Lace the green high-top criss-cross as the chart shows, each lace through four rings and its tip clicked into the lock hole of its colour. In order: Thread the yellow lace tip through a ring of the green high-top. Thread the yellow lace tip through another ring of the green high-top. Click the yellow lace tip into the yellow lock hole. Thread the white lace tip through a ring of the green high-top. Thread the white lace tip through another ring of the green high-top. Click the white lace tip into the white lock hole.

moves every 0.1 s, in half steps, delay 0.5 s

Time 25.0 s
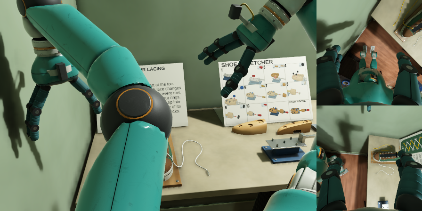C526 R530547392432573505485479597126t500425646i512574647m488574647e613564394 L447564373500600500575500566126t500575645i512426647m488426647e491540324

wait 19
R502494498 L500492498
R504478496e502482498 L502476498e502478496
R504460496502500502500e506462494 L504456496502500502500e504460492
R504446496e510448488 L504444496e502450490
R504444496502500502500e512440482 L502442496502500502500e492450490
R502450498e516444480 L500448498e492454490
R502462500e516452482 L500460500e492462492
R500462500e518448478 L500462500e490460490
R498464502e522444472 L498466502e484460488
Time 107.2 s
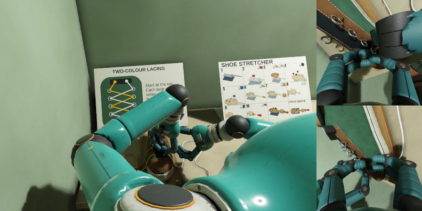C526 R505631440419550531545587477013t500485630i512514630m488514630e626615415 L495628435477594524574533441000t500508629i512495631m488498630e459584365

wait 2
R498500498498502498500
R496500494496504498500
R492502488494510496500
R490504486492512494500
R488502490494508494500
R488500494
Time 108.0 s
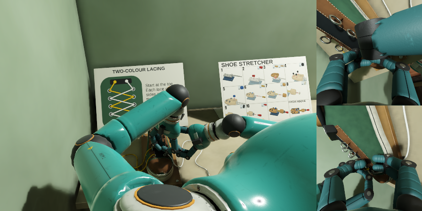C526 R504631440419551531545586476013t500485630i512514630m488514630e624615416 L495628435477594524574533441000t500508629i512495631m488498630e459584365

R492500498
R496498498
R498498500
hold
hold
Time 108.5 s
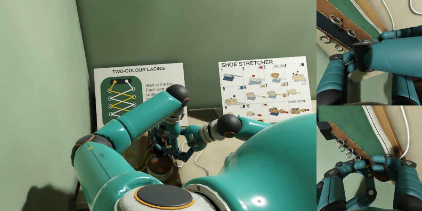C526 R501632437424555534546583469013t500485630i512514630m488514630e618618416 L495628435477594524574533441000t500508629i512495631m488498630e459584365

hold
R496500498t500505500i500495500m500495500
R494500498
hold
Rt500504500i500495500m500495500 Lt500496498i500505498m500502499
Ri500495500m500495500
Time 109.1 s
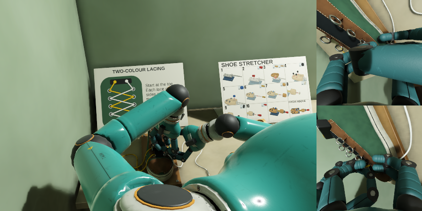C526 R500631437424555534547583469013t500485630i512514630m488514630e618618416 L495628435477594524574533441000t500508629i512495631m488498630e459584365

Rt500503500i500495500m500495500
Rt500504500
Rt500501499i500499499m500499499
Rt500504497i500497498m500496497
Rt500503498i500498499m500496498
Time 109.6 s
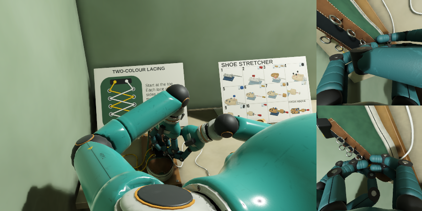C526 R500631437424555534547583469000t500491629i512508631m488508631e617618416 L495628435477594524574533441000t500507630i512495631m488498630e459584365

hold
hold
Lt500498498i500503498m500500499
R500498502 Lt500502499i500498499m500495500
Lt500506500i500493499m500490501
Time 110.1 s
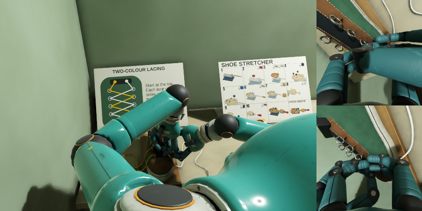C526 R499631437424555534547583469000t500493629i512504629m488506630e617618416 L495628435477594524574533441000t500507630i512495631m488498630e459584365

Lt500508501i500491500m500489501
Lt500508501i500491500
L500500502t500506500i500495500
Lt500502500i500498500m500498500
hold
Ri500498499 Lt500499500
